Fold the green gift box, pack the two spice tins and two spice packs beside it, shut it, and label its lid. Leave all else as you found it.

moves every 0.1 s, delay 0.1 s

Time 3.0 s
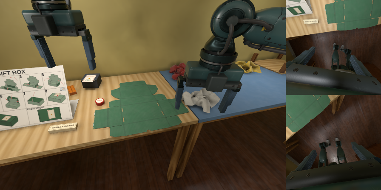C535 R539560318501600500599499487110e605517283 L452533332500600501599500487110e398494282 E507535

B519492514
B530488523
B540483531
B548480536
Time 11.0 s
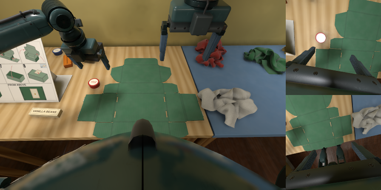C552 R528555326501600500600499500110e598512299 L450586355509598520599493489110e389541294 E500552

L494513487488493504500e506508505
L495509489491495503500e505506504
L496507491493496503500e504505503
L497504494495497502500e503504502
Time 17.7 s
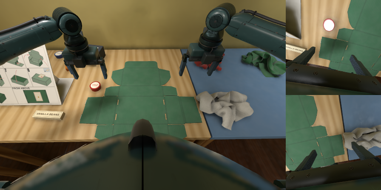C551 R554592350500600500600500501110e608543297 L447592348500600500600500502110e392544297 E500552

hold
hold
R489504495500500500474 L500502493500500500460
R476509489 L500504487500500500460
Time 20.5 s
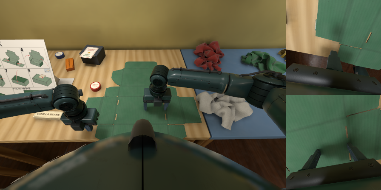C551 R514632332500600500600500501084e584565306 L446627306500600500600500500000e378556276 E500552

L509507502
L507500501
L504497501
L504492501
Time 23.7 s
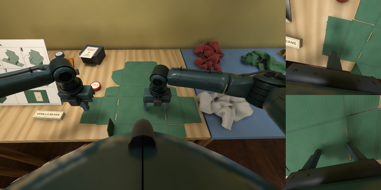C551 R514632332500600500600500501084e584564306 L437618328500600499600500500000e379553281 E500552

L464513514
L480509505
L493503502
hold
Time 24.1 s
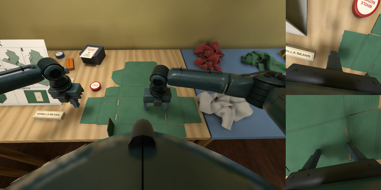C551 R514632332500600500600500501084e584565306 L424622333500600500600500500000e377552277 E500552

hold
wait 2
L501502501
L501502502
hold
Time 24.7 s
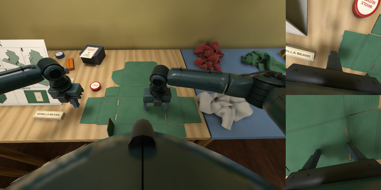C551 R514632332500600500600500501084e584565306 L424622333500600500600500500000e377552277 E500552

hold
hold
L502516500
L504528500
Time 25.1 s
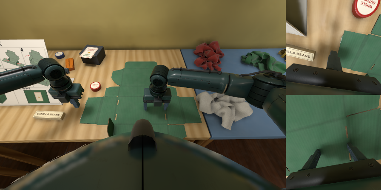C551 R514632332500600500600500501084e584565306 L424623334500600500600500500000e377552277 E500552

L507521500
L509507501
L507500501
L504498501
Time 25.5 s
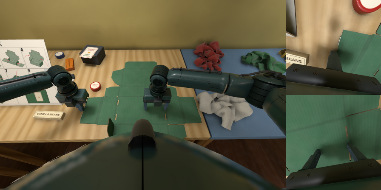C551 R514632332500600500600500501084e584565306 L427630333499600500600501500000e379556279 E500552

L504493501
L505488501
L508483501
L511479502
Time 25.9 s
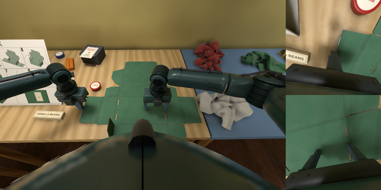C551 R514632332500600500600500501084e584565306 L427627333499600500600501500000e379555279 E500552

L516477502
L521476502
L526478502
L529483502e509497514
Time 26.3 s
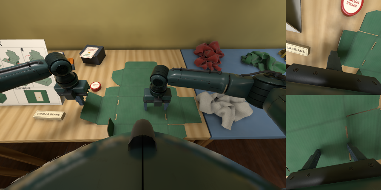C551 R514632332500600500600500501084e584565306 L433616333498600500600502500000e380553281 E500552

L529489502e511496516
L524493504e511499514
L507492514
L491491527
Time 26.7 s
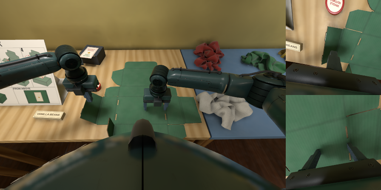C551 R514632332500600500600500501084e584565306 L443611334499600500600501500000e384552287 E500552

L489493541
L495498552
L505512551
L512526541
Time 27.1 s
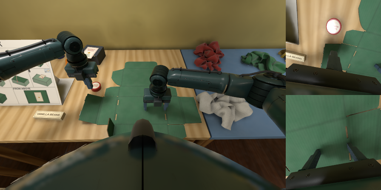C551 R514632332500600500600500501084e584565306 L440609352500600499600500500000e390551294 E500552

L513534522501500501500
L509533507e513512506
L505522501e504505501
Le501500501
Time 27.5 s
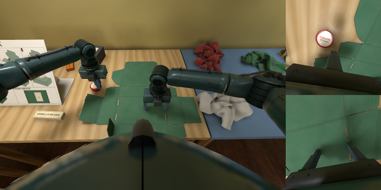C551 R514632332500600500600500501084e584565306 L445622360499600500600501500000e400556301 E500552

L501501501
hold
L500503500
L501516501
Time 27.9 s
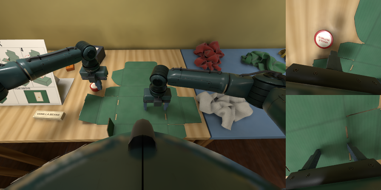C551 R514632332500600500600500501084e584565306 L446623360499600500600501500000e401556301 E500552

L504528501
L508521501
L509508501
L507500501
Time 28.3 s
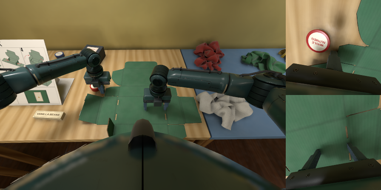C551 R514632332500600500600500501084e584565306 L448630360499600500600501500000e403560301 E500552

L505498501
L505493501
L506487501
L510481501
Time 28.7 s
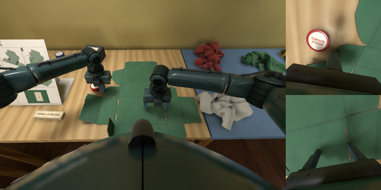C551 R514632332500600500600500501084e584565306 L448628360498600500600502501000e404560302 E500552

L514478501
L520476501
L525477501
L531481501500501498500
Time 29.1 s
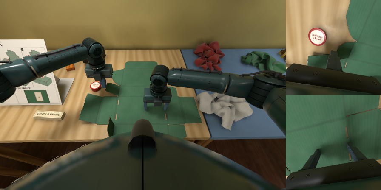C551 R515632332500600500600500500084e584565306 L453618360498600500600502501000e405556303 E500552

R500511498499500500500 L534488501500501496500
L534497501500501490500
L531506501500500484500e502509499
L530515501499500481500e500514496
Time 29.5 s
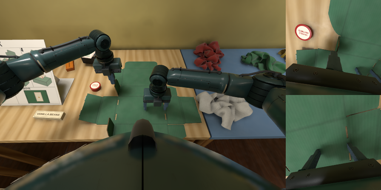C551 R514632332500600501600500501084e584565306 L466612360508600500600492500000e409555307 E500552

L528523501499500483500
L525531501500500496500
L520537501499499511500
L517530502499500517500
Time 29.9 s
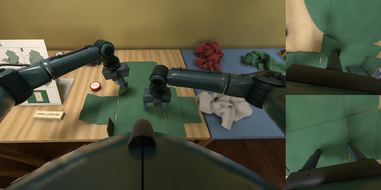C551 R514632332500600500600500501084e584565306 L479621360522598500598478500000e412561306 E500552

L511519501500500517500
L505510501501500510500
L499503501
L491492501
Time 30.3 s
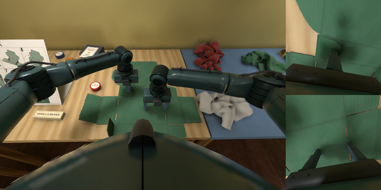C551 R514632332500600500600500500084e584565306 L483628360503600500600497500000e426562310 E500552

L480481501499500500500
L468473501499500502500
L460471497499500503500e468482494
L463471486e462483489
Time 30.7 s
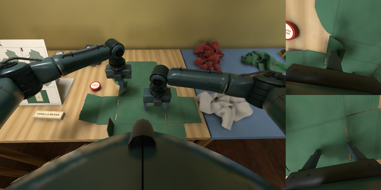C551 R514632332500600500600500501084e584565306 L472619360501600500600499500000e419558309 E500552

L470473473e460487484
L483479469e468490485
L495485472
L500493483499500501500
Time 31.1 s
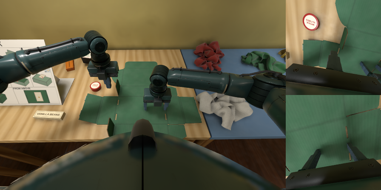C551 R514632332500600500600500501084e584565306 L462608349500600501600500500000e403552303 E500552

L501498495
hold
hold
R500501498499500500460 L512501495500500500540
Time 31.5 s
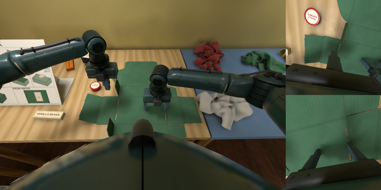C551 R514632332500600500600500501084e584565306 L462606346499600500600501500000e400551302 E500552

R501492499499500500460 L525500487500500500540
R504483502500500500460 L536501479500500500540
R508479505501500500460 L541504475500500500540
R515482511500500500460 L535517478500500500540
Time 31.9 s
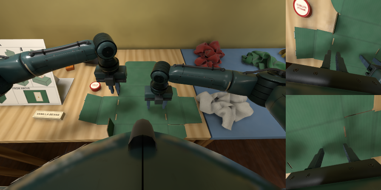C552 R515627332500600500600500501056e585563305 L474606338499600500600501500020e405552304 E500552

R522486516500500500460 L523529485500501500540
R526489519500500500460 L511535493500501499534
R528491520500500500466 L503536498e504514497
R529494521 L500533500500500500500e503511497
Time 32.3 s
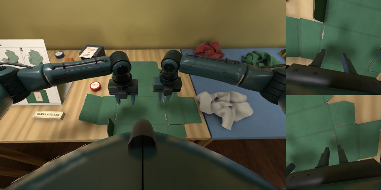C552 R525621339500600500600500501020e591559304 L482619333500600500600500499056e412559306 E500552

R530496522500501500500 L500529500
R537502528 L500520499
R543508533 L500513500
R538512530e505499497 L500511499
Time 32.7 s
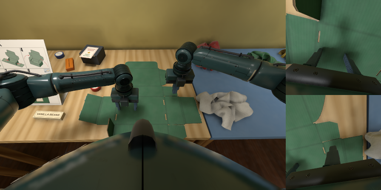C552 R541621351500600500600500500000e596556302 L482630333499600500600501499067e413564305 E500552

R528513523e501499500 L499513498
R515509514 L499514498
hold
R500501502
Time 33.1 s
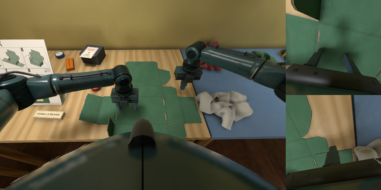C551 R551625359500600500600500500000e597556302 L483630333501600501600499499066e413565305 E500552

hold
hold
hold
R500502502
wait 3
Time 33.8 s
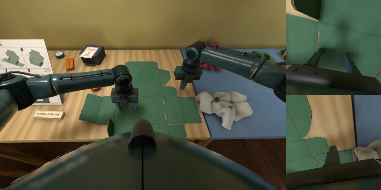C551 R551625359501600500600499500000e597556302 L483630333501600501600499499066e413565305 E500552

R498516501
R496529501
R493522501500499500500
R491507502
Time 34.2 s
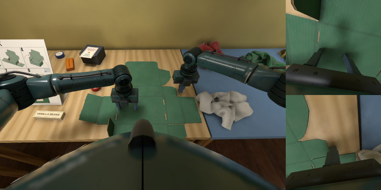C551 R549632359501600500600499500000e595559302 L483630333501600501600499499066e413565305 E500552

R493500501
R496498501
R496493501
R495487501
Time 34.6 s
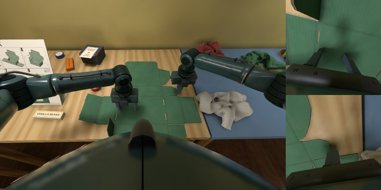C551 R548632359501600500600499500000e594560303 L482630333501600501600499499066e413565305 E500552

R492481501
R488478501
R481476501
R475477501
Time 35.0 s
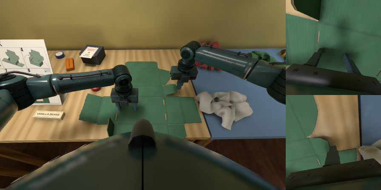C551 R545623359502600500600498500000e594557304 L482630334501600501600499499066e413565305 E500552

R470481501500500502500e487491509
R467488501500500504500e485495509
R467497501499499510500e490503504
R468506501499499516500e497510499
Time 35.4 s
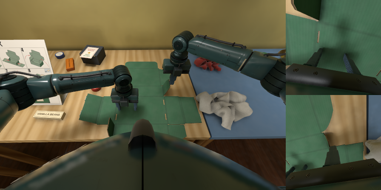C551 R533615359497600500600503500000e589554307 L483630334501600501600499499066e413565305 E500552

R470515501500500519500
R472523502500500517500
R473525502500500505500
R475527501500500491500
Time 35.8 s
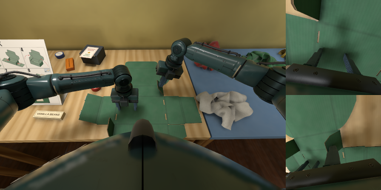C551 R520620359474597500597526500000e588560306 L482630333501600501600499499066e413565305 E500552

R481526501500500483500
R489520502500500483500
R496512502500500490500
R501503501
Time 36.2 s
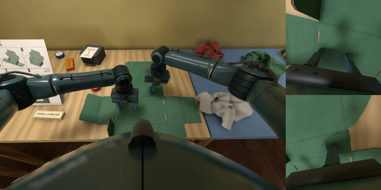C551 R513630359496600500600504500000e573561310 L483630333501600501600499499066e413565305 E500552

R510492501
R521480501500500499500
R534473500500500498500
R545475497499500497500e538483492
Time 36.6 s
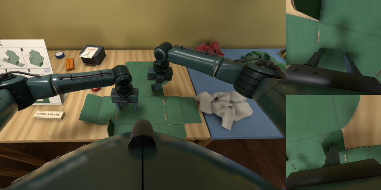C551 R519624359498600500600502501000e576559310 L483630333501600501600499499066e413565305 E500552

R550485487e546486485
R551494476
R545501464
R538505455
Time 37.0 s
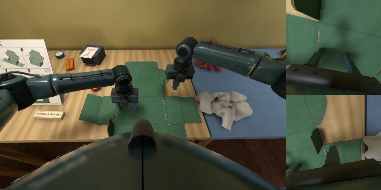C551 R541618351500600500600500500000e595554304 L483630333501600501600499499066e413565305 E500552

R534507451
R535507451
R536509453
R537510457
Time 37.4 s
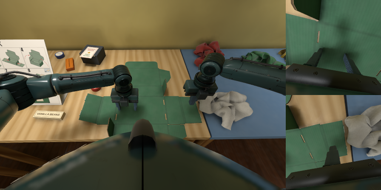C551 R557620329500600500600500500000e615554288 L483630333501600501600499499066e413565305 E500552

R535512471500500499500
R531513486
R518509496499500500500
R507504500
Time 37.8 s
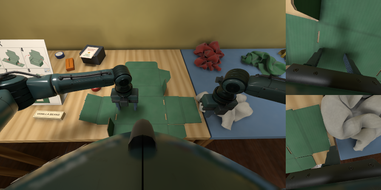C551 R571624318500600501600500500000e626551271 L482630333501600501600499499066e413565305 E500552

hold
hold
R498516502e497501506
R496529502e494509508
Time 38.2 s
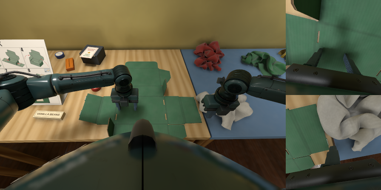C551 R571626318500600500600500500000e627551270 L483630333501600501600499499066e413565305 E500552

R493522502e495508507
R491508501e496505506
R492500502
R494499502
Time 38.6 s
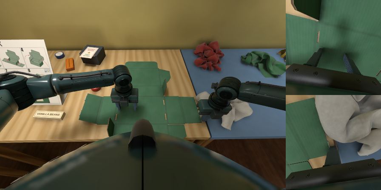C551 R569633318501600500600499500000e624553273 L482630334501600501600499499066e413565305 E500552

R493494502
R492487502
R490482502
R487479502
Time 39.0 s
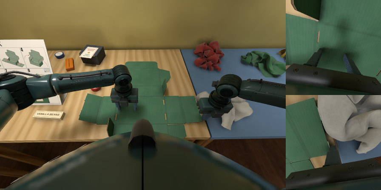C551 R569629318502600500600498500000e624553274 L482630334501600501600499499066e412565305 E500552

R482477501
R476476501
R471479501
R468484502
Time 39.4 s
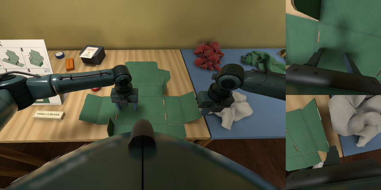C551 R563618318502600500600498500000e624551276 L482630334501600501600499499067e412565305 E500552

R468491502
R499503502500500501510 L500501502500500500500
R501503502500500500505
L500502501
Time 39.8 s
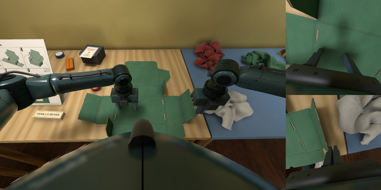C552 R559616318502600500600498500008e621551279 L482629333501600501600499499068e412564304 E500552

hold
hold
R492499488500501501500 L495496502499502500500
R483500476500502501500 L490492504499503500500
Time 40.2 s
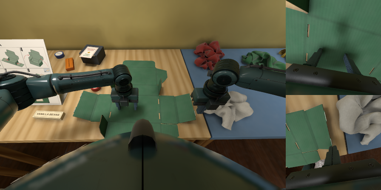C552 R558616318502600500600498500000e621551279 L482630333501600501600499499068e413565304 E500552

R474506470500502501500 L484494504500502500500
R468514471499502501500 L482502502
R471522482499502501500 L487507502
R480525495 L495509501
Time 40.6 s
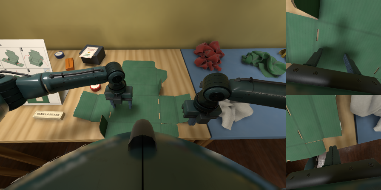C552 R546619305500600499600500497000e619555281 L476629335501600501600499496068e408563303 E500552

R490516500 L500511499
L500513498
R500501501 L500514497
hold
